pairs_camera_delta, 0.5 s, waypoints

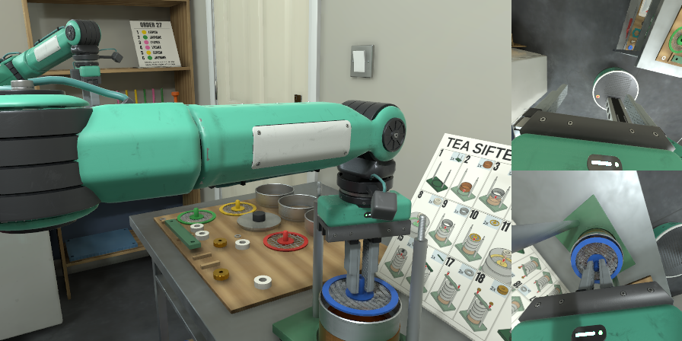R 142 151 586, 2 96 27, -99 7 -15, 10. L -472 -177 1241, 2 96 26, 51 22 -83, 110. Base. Camera 419, -2 -97 -26

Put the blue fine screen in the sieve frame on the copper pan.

R: position x=+1 y=+13 z=+4 grip=-10 | L: position x=+0 y=+0 z=+0 rotation rx=+0.1 ry=+0.0 rz=-0.1 | base forward=+0 left=+0 turn_left=+0.0
